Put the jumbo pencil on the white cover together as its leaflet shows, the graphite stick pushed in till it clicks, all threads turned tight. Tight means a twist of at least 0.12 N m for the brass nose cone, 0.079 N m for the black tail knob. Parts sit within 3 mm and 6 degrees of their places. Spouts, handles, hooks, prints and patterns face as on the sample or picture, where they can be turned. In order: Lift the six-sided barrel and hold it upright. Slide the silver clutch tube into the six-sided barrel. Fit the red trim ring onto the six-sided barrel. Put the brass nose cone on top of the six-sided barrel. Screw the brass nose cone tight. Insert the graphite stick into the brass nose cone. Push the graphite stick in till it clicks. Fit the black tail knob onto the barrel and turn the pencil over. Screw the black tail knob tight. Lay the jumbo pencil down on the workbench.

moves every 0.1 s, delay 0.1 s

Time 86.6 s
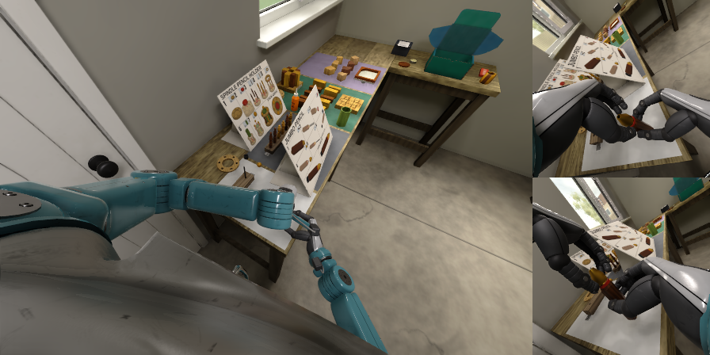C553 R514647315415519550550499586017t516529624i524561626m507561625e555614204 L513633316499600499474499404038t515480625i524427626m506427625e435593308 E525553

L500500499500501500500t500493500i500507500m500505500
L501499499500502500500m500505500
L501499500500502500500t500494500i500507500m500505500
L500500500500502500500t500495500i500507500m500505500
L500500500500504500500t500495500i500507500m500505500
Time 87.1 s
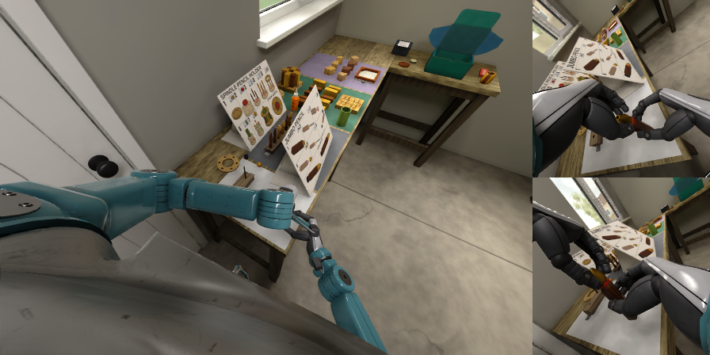C553 R514647315415519550550499586017t516529624i524561626m507561625e555614204 L513633316499600499471499404023t515472625i524435626m506433626e435593308 E525553

L500500500500507500500t500500499i500507500m500505500
L500500500500517500500i500507499m500506499
L500500500500528500500i500507499m500506499
L500500500499540500500t500496499i500503499m500501499e470473515
L500500499499548500500t501488498i499503499m500501499
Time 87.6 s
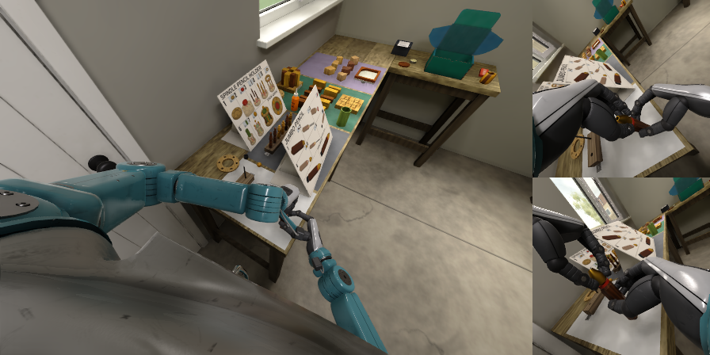C553 R514647315415519550550499586017t516529624i524561626m507561625e555614204 L513633316499600500443499418016t515473624i524445626m506440625e429589311 E525553

L500500499499553500500t501481495i499505498m500504498
L500501499499554500500t501481494i498507497m500507497e484462519
L501500499498550499500t501482495i498509497m500508497
L501499500498546499500e506464520
L500499501499543499500
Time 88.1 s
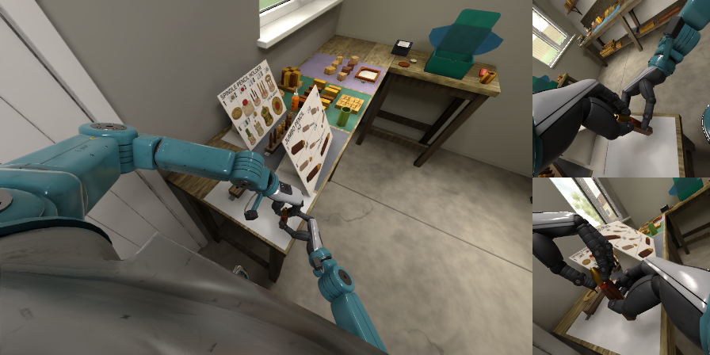C553 R514647315415519550551499586017t517529624i524561626m507561625e555614204 L513633315498600500400498495013t516469624i524444626m507439625e419572320 E525553

L500500501499542500500
L500500500499542500500
L501500500499546500500
L501500499499551500500
L500499499499554500500
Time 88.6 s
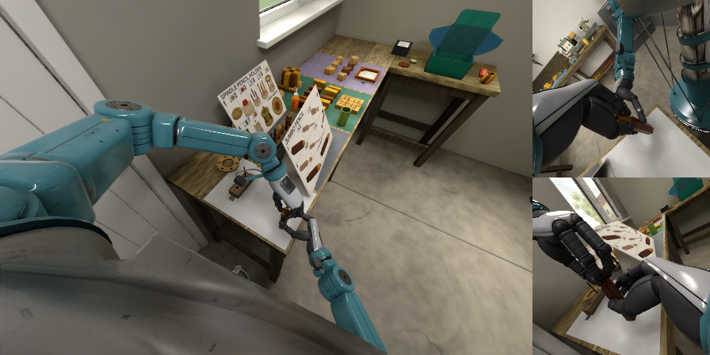C553 R514647315415519550551499586017t517529624i524562626m507561625e555614204 L513633315499600500426499568013t516469624i524444626m507439625e429564326 E525553

L500499499498554500500
L500499499498554500500e551498501
L500500499499555500500
L500500499500555500500
L500500499500554501500e546491494
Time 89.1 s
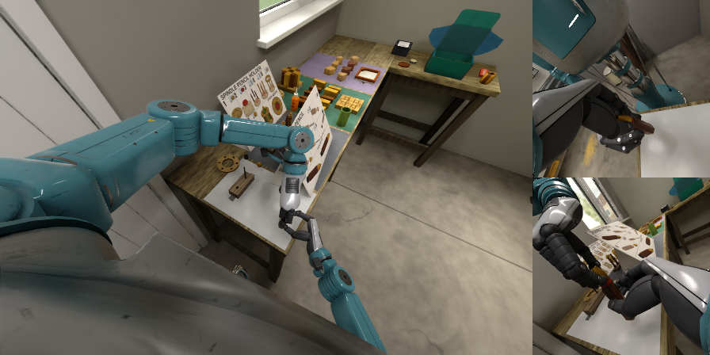C553 R514647315415519550550499586017t517529624i524562626m507562625e555614204 L513633315500600500515500599013t516469624i524444626m507439625e452565327 E525553

L500499500500547501500
L500499500500537501500
R500500500500500500500 L499499499500522501500
hold
L500500499500502500500
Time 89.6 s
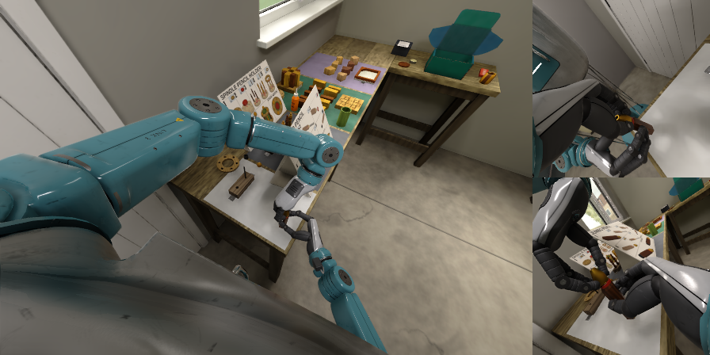C553 R514647315415519550550499586017t516529624i524561626m507562626e554614204 L512633315499600500570501571013t516469624i524444626m507439625e468562324 E525553

R500501501
hold
hold
L500499499500499500500t500490497i499505498m499505498
L501499499500497500500t500498500i500501500m500501500
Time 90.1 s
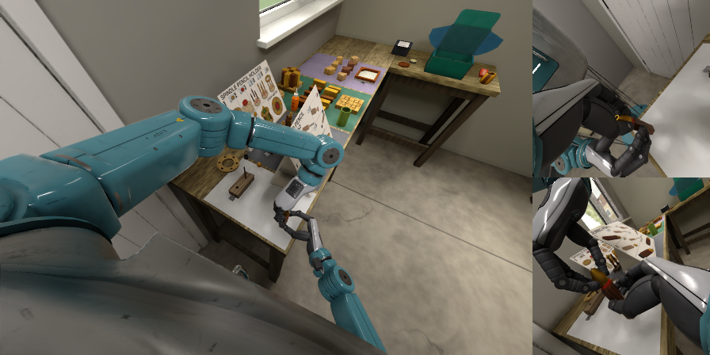C553 R514647315415519550550499586017t516529624i524561626m507562626e554614204 L512633315499600500571501571013t516469624i524444626m507439625e468562324 E525553

L501500500500492500500t500501500i500499500m500499500e498498502
L500500500500486500500t500501500i500498500m500498500
L500500500500474500500t500501500i499498500m500498500
L500500499500463500500t500502500i500497500m500497500
R499500500 L501500499500455500500t500507499i500490499m500493499e466504506
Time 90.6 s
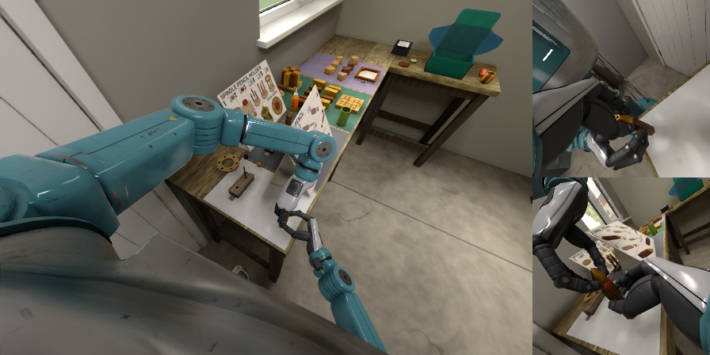C553 R514647315415519550550499586017t516529624i524561626m507562626e554614204 L513633315499600500547501588018t516472625i524441626m507437626e464562325 E525553

L501500500500450500500t500510500i500484499m500490500
L501500501500448500500m500493500
L500500500501448500500t499503500i500493500e453500502
L500500500501448500500t499499500i500499500
L500500501500449500500i500501500
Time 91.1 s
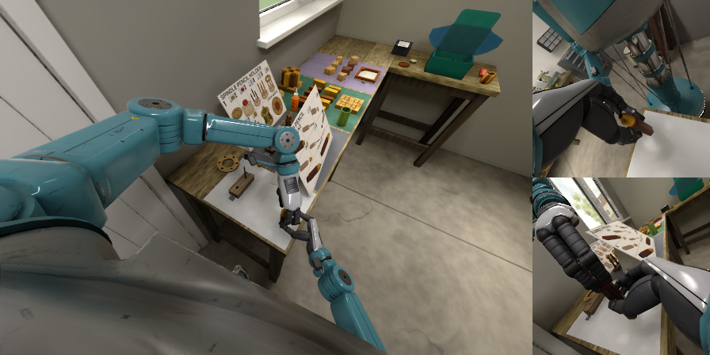C553 R514647315415519550550499586017t516529624i524561626m507562625e554615204 L513633315499600500459499591039t515481625i524426625m507427625e444564328 E525553

L501500501500452500500e463494497
L500500501501455500500
L500500500501457500500
L501500499500458499500e475514488
L501500499500458499500e477535479
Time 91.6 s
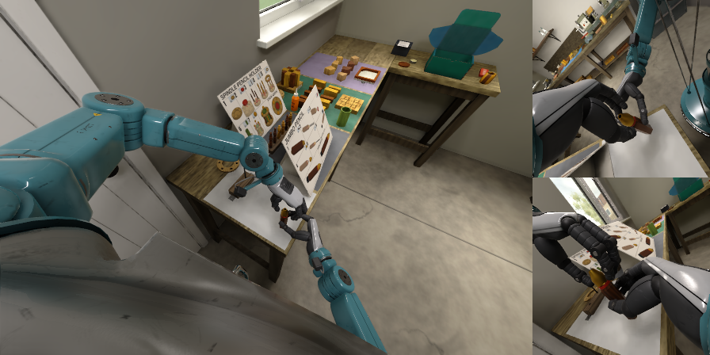C553 R514647315415519550550499586017t516529624i524561626m507562625e554614204 L513633315498600500405498531038t515480625i524427625m507427625e426560326 E525553

L499501501500455500500e483541476
L500500503501451500500
L501500503501448500500
L500500503501447500500
L500500502502448500500
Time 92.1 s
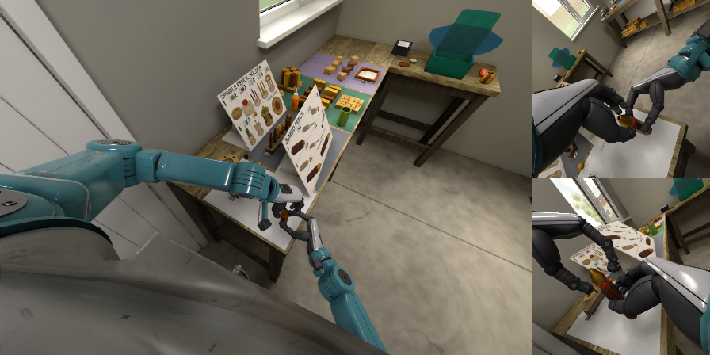C553 R514647315415519550550499586017t516529624i524561626m507562625e555614204 L513633315499600499414498449037t515479625i524427625m507427625e419578316 E525553

L499500501502449501500
L499500500501457501500e534525486
L499500500501467501500
L500501500501482501500
hold
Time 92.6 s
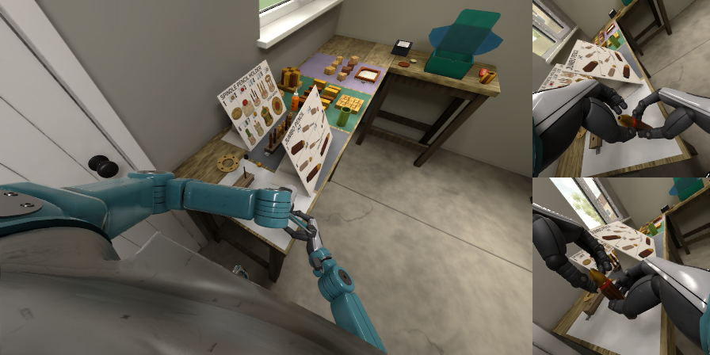C553 R514647315415519550550499586017t516529624i524561626m507562625e554614204 L513633316500600500472499404037t515479625i524427625m507427625e434593308 E525553

L500500500
hold
hold
L500501500t500494500i500505500m500505500
L500501500500502500500
Li500505500m500505500
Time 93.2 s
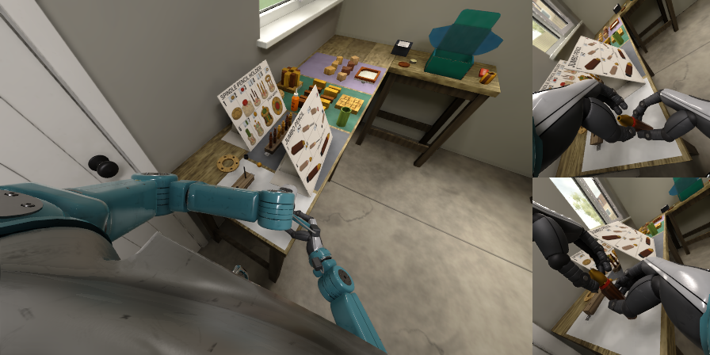C553 R514647315415519550550499586017t516529624i524561626m507562625e554614204 L513633316499600500473500404030t515476625i524430625m507431626e435594307 E525553

L500500499499503500500t500495500i500505500m500506500
L500500499499505500500t500495500i500505500m500505500
L500500500500508500500t500495500i500505500m500506500
L500500500500517500500t500500499i500505500m500506500
L500500501500529500500i500505500m500506500
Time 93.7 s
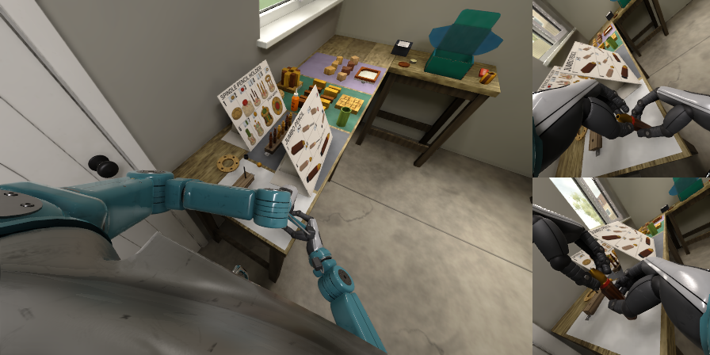C553 R514647315415519550550499586017t516529624i524561626m507562625e554614204 L513633315499600499463499407019t515471625i524437625m507437626e433593308 E525553

L501501500499541500500i500505500m500500499e469472516
L501501499499549500500i500505500
L500500499499553499500t500499500i500505500
L500500499499554499500i500506500
L500500499499550499500i500506499
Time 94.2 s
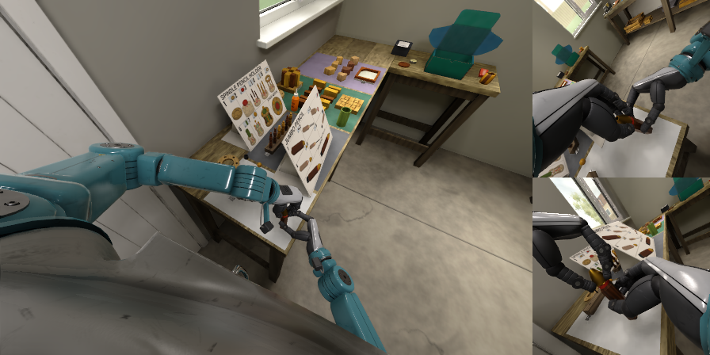C553 R514647315415519550550499586017t516529624i524561626m507562625e554614204 L513634315498600500407498463017t516473624i524444626m507438625e420580315 E525553

L500499500498545500500t500496499i499502499m500501500e507465522
L500500500498543500500t500488497i498503498m499504498
L500500501499543500500t501482495i498505497m499507497
Rt503522492i498488495 L500499500499544499500i498508497
L500499500499548499500i498509497m500507498
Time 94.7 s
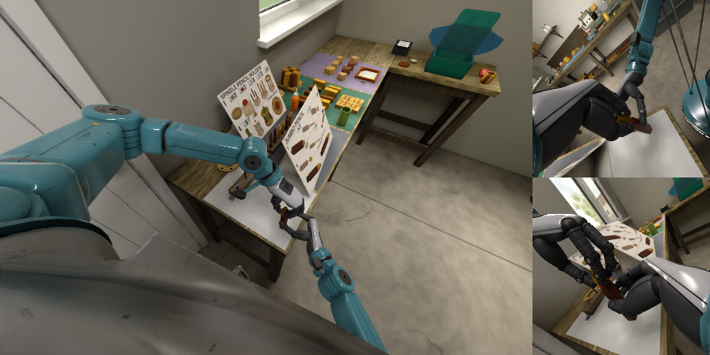C553 R514647315415519550551499586017t517529624i524562626m507561625e555614204 L513634315498600500409498542013t516470624i524445625m506439624e423565324 E525553

L501499499499552500500
L501499499499554500500
L500499499499555500500m500507497e550500503
L500499499499555500500
L500499499499555500500
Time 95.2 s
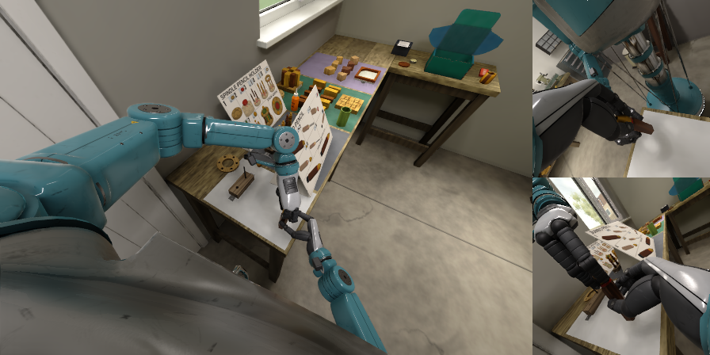C553 R514647315415519550550499586017t518529624i525562625m507561625e554615204 L513634315500600500480500598013t516470624i524446625m506440625e443566327 E525553

Rt501521493 L499500499499554501500e550491497
L499500500500553501500
L500499500500545501500
L500499499500534501500e524494495
L500499499500519501500
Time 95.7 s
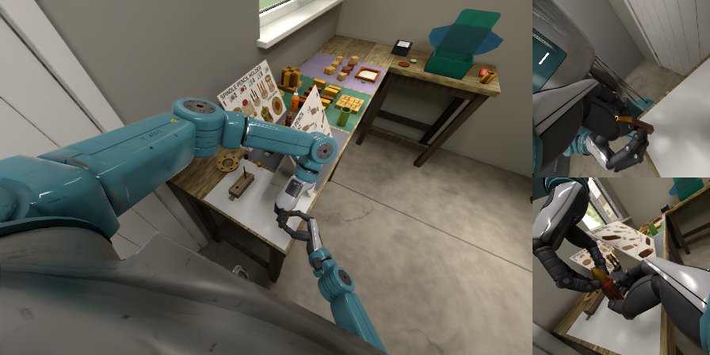C553 R514647315415519550550499586017t517529624i525561625m507561625e554614204 L512633315499600500562501578013t516470624i524446625m506440625e465563325 E525553

L500499499
Lt500487496i499507497m499506497
L500499500500501500500t500490498i499505498m500505498
hold
hold
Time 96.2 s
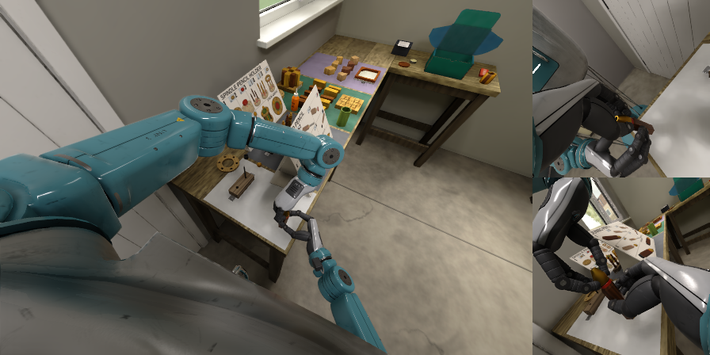C553 R514647315415519550550499586017t517529624i525561625m507561625e554614204 L512633315499600500571501570013t516471624i524446625m506440625e468562324 E525553

L500500499500498500500t500494499i499503499m500502499
L500500499500496500500t500500499i501500500m499500500
L500500500500492500500i500499500m499499500
L500500500500486500500t500501500i500498500m500498500
L500500499500474500500t500501500i500498500m500498500
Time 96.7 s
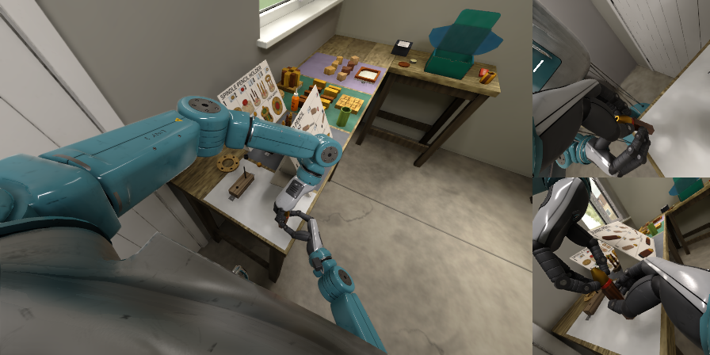C553 R514647315415519550550499586017t517529624i525561625m507561625e554614204 L512633315499600500565501576016t515472624i525445626m506438625e467562325 E525553

L501500499500463500500t500502500i500497500m500497500
L501500500500455500500t500508500i500486500m500492500e466502506
L501500500501451500500t500509500i500481499m500491500
L501500500501449500500t500506500i499485499
L500500500500448500500t500501500i499494500m500496500e452502502
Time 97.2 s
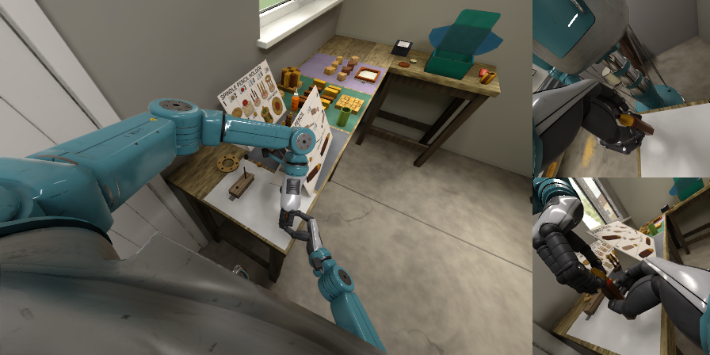C553 R514647315415519550550499586017t517529624i525561625m507561625e554614204 L513634314499600500487500599038t515481624i524427625m506429625e448565327 E525553

L500500501500448500500t500498500i499500500
L500500501501448500500
L501500501501451500500i500501500
L500500500500454500500e469492496
L500501500500456500500e474497494
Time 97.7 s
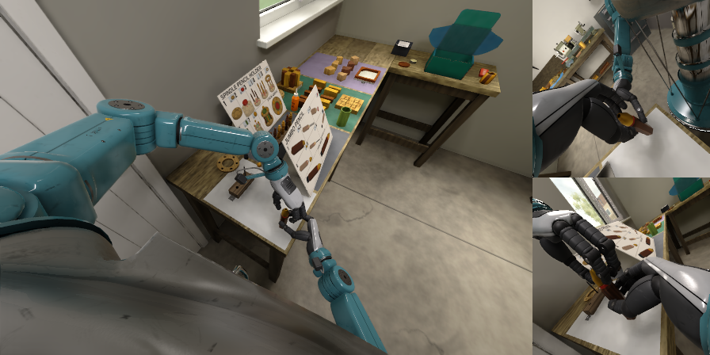C553 R514647315415519550550499586017t517529624i525561625m507561625e555614204 L513633315498600500418498558037t515479624i524427625m506427625e430564327 E525553

L501500499500457499500e475515487
L501500499500457499500e478534479
L500500502501454500500
L500500503501451500500e494536478
L500499503502449500500
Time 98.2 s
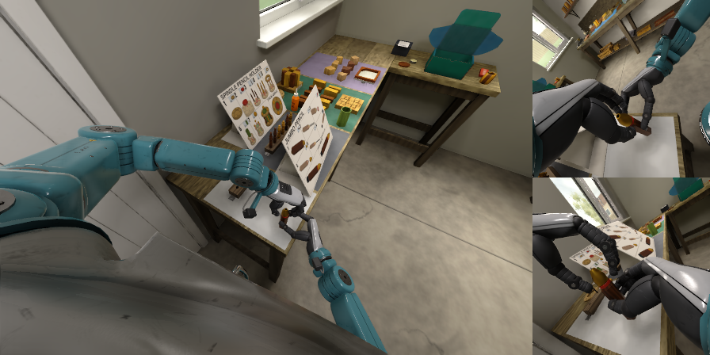C553 R514647315415519550550499586017t517529624i525561625m507561625e555614204 L513633315498600499402498482037t515479624i524427625m506427625e419572319 E525553

L500500503502448500500
L500500502501447500500
L500500501501449500500
L499500500501458501500e534524485
Rt502522493i497489497 L499500500501469501500
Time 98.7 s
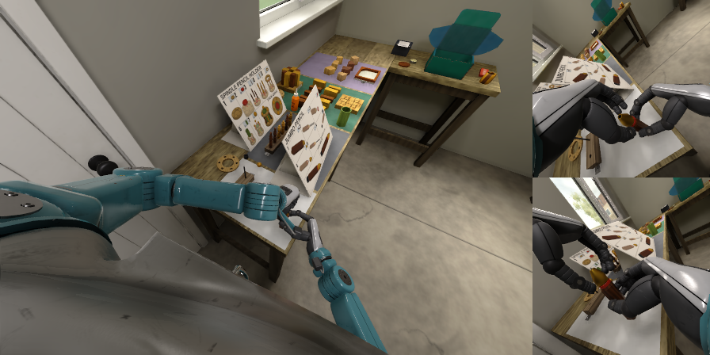C553 R514647315415519550550499586017t517529624i525561625m507561625e554614204 L513633316500600499454499411037t515479624i524427625m506427625e428591308 E525553

L500501500501483501500
L500501500
hold
hold
L500500499500501501500t500498500i500502500m500503500
L500500499500502500500t500496500i500504500m500505500
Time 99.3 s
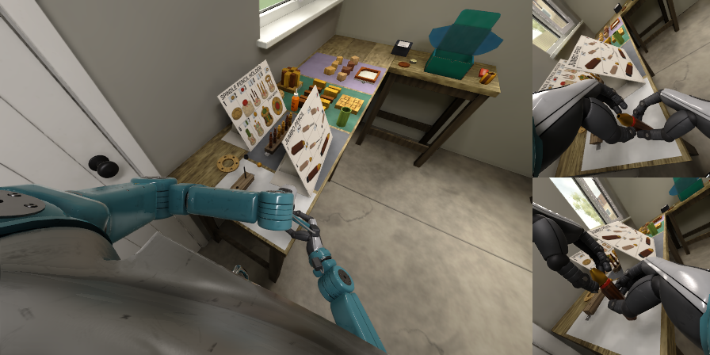C553 R514647315415519550550499586017t517529624i524562626m507561625e554614204 L513633316499600500474500403037t515479624i524427625m506427625e435596305 E525553

L500501500500503500500
L500501500499503500500t500496500i500504500m500505500
L500500500500504500500t500497500i500504500m500505500
L500499500500508500500t500497500i500504500m500505500
L501500500500518500500t500497500i500504500m500505500
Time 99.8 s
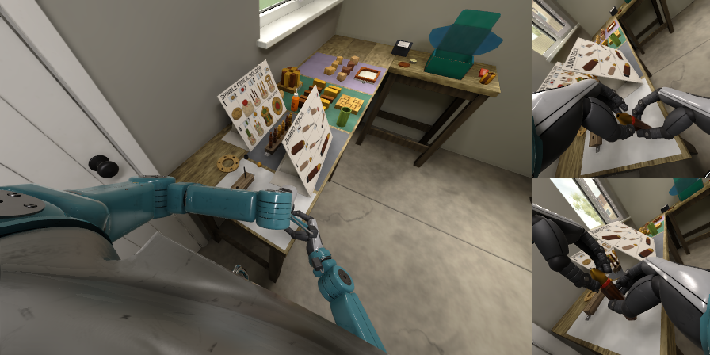C553 R514647315415519550550499586017t517529624i524562626m507561625e554614204 L513634316499600500469499405026t515474624i524432625m506434625e434595306 E525553

L501500500499529500500t500497500i500504500m500505500
L500500500499541500500t500496500i500504500m500505500e470473517
L500500499499549500500t499501500i500504500m501500500
L500500499499553500500i500504500
L501500499499553499500i500504500m500499499
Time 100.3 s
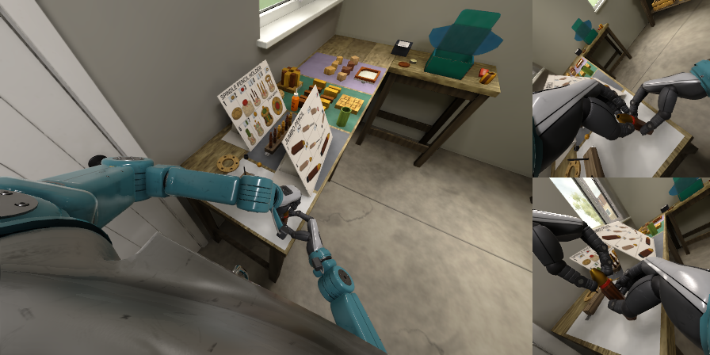C553 R514647315415519550550499586017t516529624i524561626m507561625e554614204 L513633315498600500422498438018t516472624i524438625m506439626e422585312 E525553

L500500499498550499500i500504500e496462522
L500500499498546499500i500504500
L500499501499543500500i500505500
L500500500499542500500t500498500i500501500
Rt501522492 L500500500499544500500t501490498i499503499m500503499
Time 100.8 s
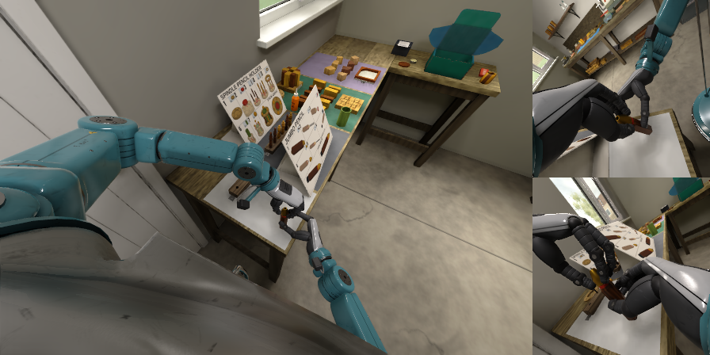C553 R514647315415519550551499586017t517529624i524562626m507561625e554614204 L513633315498600500404498527018t515474624i524444626m506438625e423566324 E525553

L500500499499548500500t502482495i498506497m500507497
L501499499499552499500t502478493i498509496m499509496
L500499499499554500500t501481494
L500499499499555500500t501481494i498510496m499510496e550498504
L500499499499555500500
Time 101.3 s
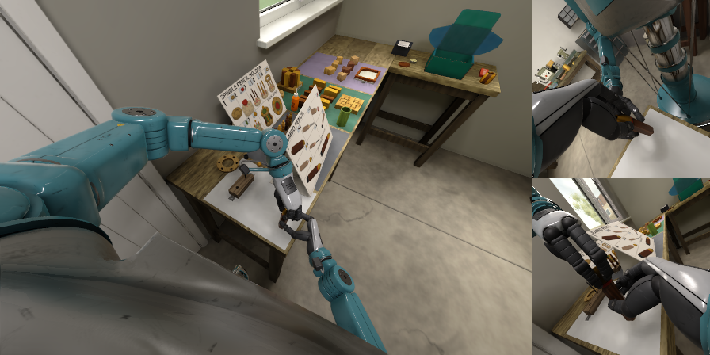C553 R514647315415519550551499586017t517529624i523562626m507561625e555614204 L513634315499600500452499588013t516469624i524445625m506439625e438567326 E525553

L500499499499554500500
L499499499500554501500t500481494e549491497
L499499500500553501500
L500499500500545501500
L500499500500534501500e524493495
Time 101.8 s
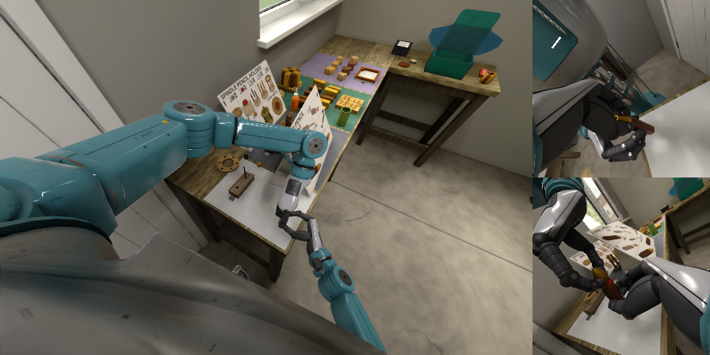C553 R514647315415519550550499586017t516529624i524561626m507562625e554614204 L512634315500600499545501589012t516470624i524445625m506439625e462564325 E525553

L500499500500519501500
hold
L500499499501502500500
hold
hold
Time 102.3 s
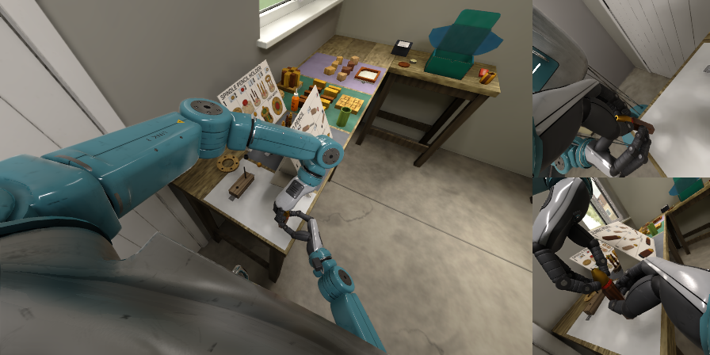C553 R514647315415519550550499586017t516529624i524561626m507562625e554614204 L512634315499600499571501571012t516470624i524445625m506439625e468563324 E525553

hold
L500499499500498500500t500490497i499504498m500505498
L500499499500496500500t501500500i500501500m500501500
L500499500499492500500t500501500i500499500m500499500
L500499500500486500500t500501500i500499500m500498500
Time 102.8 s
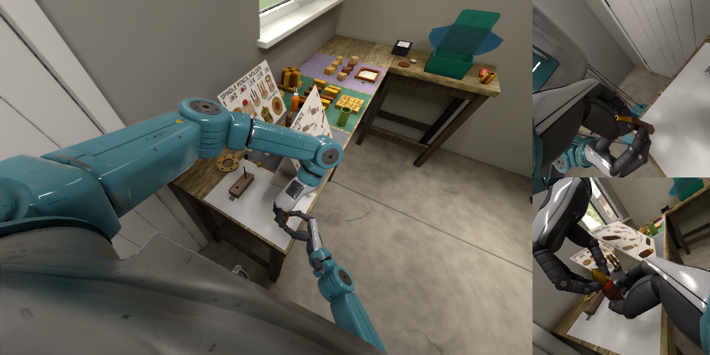C553 R514647315415519550550499586017t515529624i524561626m507562625e554614204 L512634315499600500569501572014t516471624i524444625m506439625e467563324 E525553

L501500500500475500500t500501500i500498500m500497500
L501500499500463500500t500502500i500498500m500497500
L500500500501454500500t499508500i501486500m500492500e466504507
L500500500501450500500t499508500i501482499m500491500
L501500500500449500500t499505500i499485499
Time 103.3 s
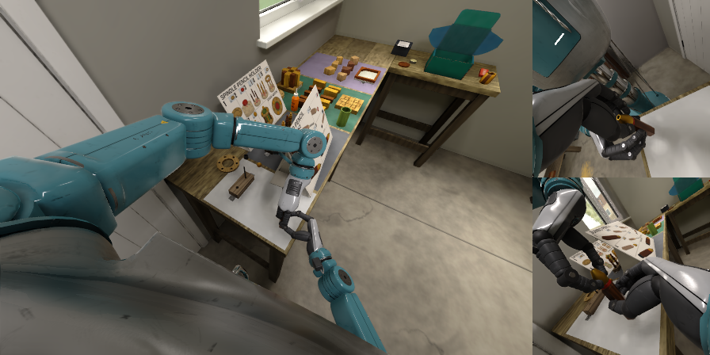C553 R514647315415519550550499586017t515529624i523561626m507562625e554614204 L513633314499600500514500599028t515477624i525435625m506432625e452565327 E525553

L501500500500449500500t500501500i499495500m501497500e454502501
L501500501500448500500i499501501
L500501501500448500500
L500501501501451500500e461494496
Ri499490496m499489495 L500501500501454500500
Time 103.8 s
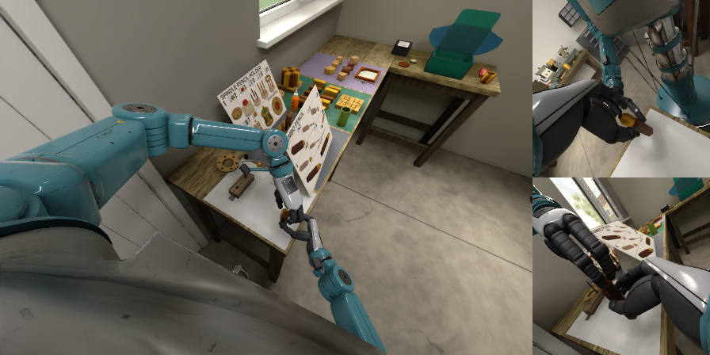C553 R514647315415519550550499586017t515529624i523561626m507562625e554614204 L513633315499600500435499576037t515479624i524427625m507428625e434565326 E525553

L500500500500455500500e472504491
L501499499500455499500e474524482
L501500499500454499500e478541473
L500500502501451500500e486544470
L499500504501448501500
